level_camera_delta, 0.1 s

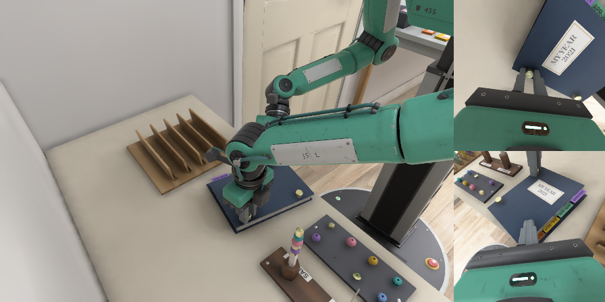R 110 576 592, -16 56 -81, -98 0 20, 0. L 35 576 416, 0 100 1, 69 -1 72, 17. Base. Camera 617, -1 67 74, 100 2 0

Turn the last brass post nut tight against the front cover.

R500504500501500499500 L500500501499522501495 B500500500
